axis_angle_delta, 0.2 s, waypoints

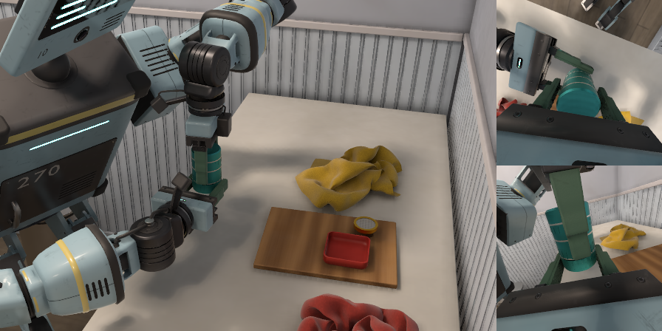R 403 155 135, -38 93 -1, 93 38 1, 55. L 403 153 170, -1 -1 -100, -56 83 -1, 69. Base. Camera 1110 -457 719, -60 62 -50, 71 70 1

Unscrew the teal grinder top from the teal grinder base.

right position: 0.0 0.0 0.0; rotation: 0.00 0.00 1.00 5.0; gripper: 4.4
left position: 0.0 0.0 0.0; rotation: -0.01 -0.01 -1.00 28.0
base: 0.0 0.0 0.0
